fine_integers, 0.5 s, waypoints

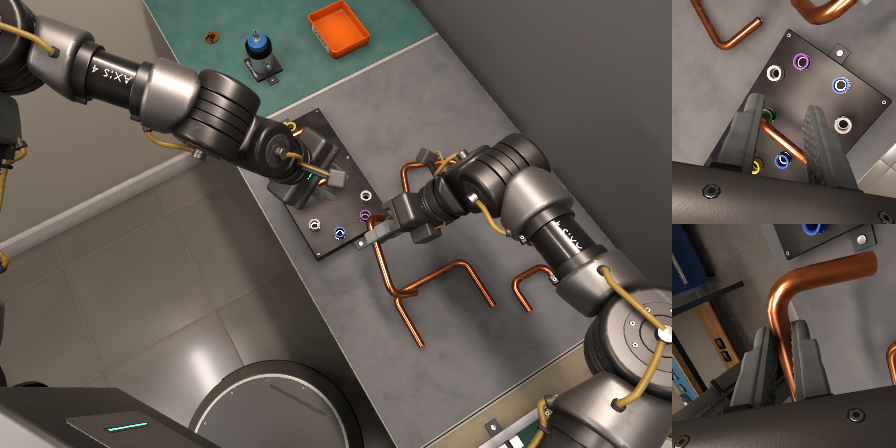R 514 -57 1005, -42 51 -75, 52 -55 -66, 13. L 553 43 1042, 31 -35 -88, -90 18 -39, 30. Base. Camera 271 -113 1745, 30 16 -94, 44 -90 -2
51392,-5696,100471,-22764,-8867,2913,1276,55335,4332,104200,-18389,23874,-7542,3002,0,0,0

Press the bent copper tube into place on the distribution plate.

54192,-5950,102426,-21910,-8080,3450,0,49956,-4339,105789,-10128,25626,-9683,3002,9,0,2
